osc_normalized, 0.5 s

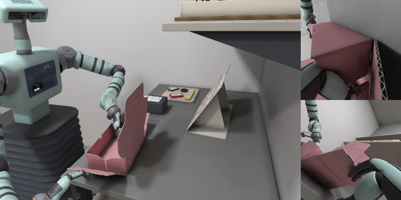R 472 -340 64, 35 69 -63, 28 57 78, 48, tips 12 9 104, 18 69 105, 3 69 105. L 492 37 37, 80 12 -59, -9 99 9, 0, tips 13 -26 103, 17 -35 103, 4 -35 104. Base. Camera 842 -782 578, -26 88 -39, 96 27 -3

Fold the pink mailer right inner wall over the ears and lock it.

[0.109, 0.374, 0.021, 0.178, -0.051, 0.361, -0.19, 0.000, 0.000, 0.000, 0.000, 0.000, 0.000, 0.000, 0.000, 0.000, 0.000, 0.000, 0.000, 0.000, 0.000, 0.000, 1.00, 0.000, 0.000, 0.000, 0.000, 0.000, 0.000, 0.000, 0.000, 0.000, 0.000, 0.000, 0.000]
